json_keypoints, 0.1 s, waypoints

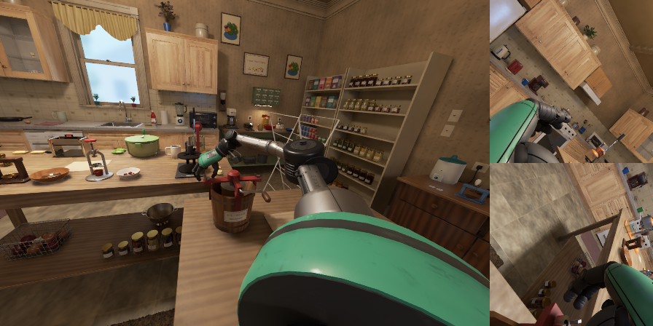R 544 -582 1058, 31 -22 -93, 59 81 0, 46, tips 15 16 124, 24 77 125, 6 77 125, -10 40 66, -21 39 60. L 529 255 1245, 83 -54 9, -51 -82 -25, 96, tips 15 12 123, 21 -106 124, 4 -106 125, -13 -107 122, -28 -104 102. Base. Head -60 18. Camera 80 -81 1386, 45 -82 -35, -86 -50 7
{"right": {"points": [507.1, -555.8, 1169.2, 524.8, -608.7, 1058.0, 563.4, -555.4, 1058.2], "thumb": [14.8, 16.3, 124.0], "index": [23.8, 77.2, 125.1], "middle": [6.2, 77.1, 125.1], "ring": [-9.9, 40.4, 65.9], "little": [-21.4, 38.9, 59.6]}, "left": {"points": [429.3, 320.4, 1234.0, 499.9, 207.4, 1230.3, 559.0, 302.9, 1259.4], "thumb": [15.1, 12.0, 123.1], "index": [21.1, -105.7, 124.2], "middle": [4.0, -106.3, 125.3], "ring": [-12.5, -106.9, 121.6], "little": [-28.1, -104.4, 102.2]}, "base": [0.0, 0.0, 0.000], "head": [-1.048, 0.320]}

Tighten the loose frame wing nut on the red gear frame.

{"right": {"points": [508.9, -555.3, 1167.9, 529.5, -603.7, 1056.7, 561.5, -560.2, 1056.8], "thumb": [14.8, 24.3, 124.0], "index": [23.8, 69.2, 125.1], "middle": [6.2, 69.1, 125.1], "ring": [-9.9, 40.3, 65.3], "little": [-20.9, 39.0, 58.9]}, "left": {"points": [429.7, 320.7, 1234.3, 500.5, 207.8, 1230.6, 559.3, 303.4, 1259.9]}, "base": [-0.2, -0.7, 0.000], "head": [-1.046, 0.320]}
